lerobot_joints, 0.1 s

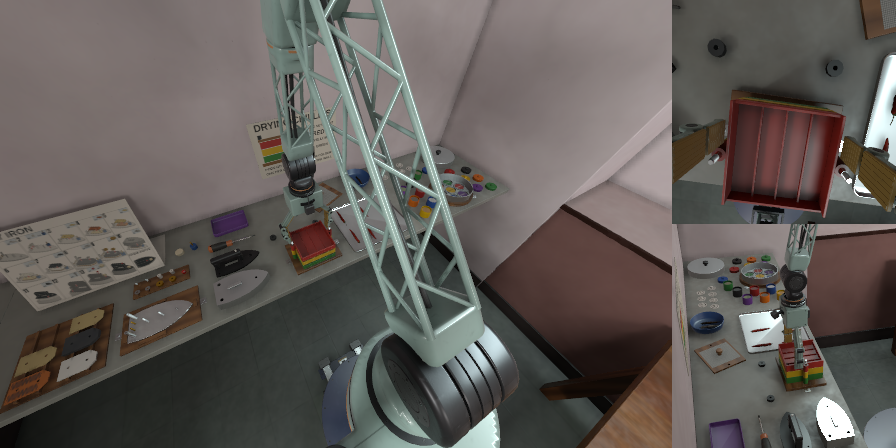R joints 0 42 127 0 11 0, 632 -3 101, 0 0 -100, 0 -100 0, 160. Torso joints 251. Base. Head -28 49. Camera 51 174 838, 58 -31 -75, -47 -88 0
{"j1.pos": 0.3, "j2.pos": 42.0, "j3.pos": 127.0, "j4.pos": 0.2, "j5.pos": 11.0, "j6.pos": -0.4, "grip.pos": 91, "t1.pos": 251.4, "forward.pos": 0.0, "left.pos": 0.0, "turn_left.pos": 0.0, "pan.pos": -27.8, "tilt.pos": 48.7}

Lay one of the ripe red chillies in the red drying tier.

{"j1.pos": 0.7, "j2.pos": 38.9, "j3.pos": 126.9, "j4.pos": 0.2, "j5.pos": 14.2, "j6.pos": -0.8, "grip.pos": 91, "t1.pos": 251.7, "forward.pos": 0.0, "left.pos": 0.0, "turn_left.pos": 0.0, "pan.pos": -27.6, "tilt.pos": 48.6}
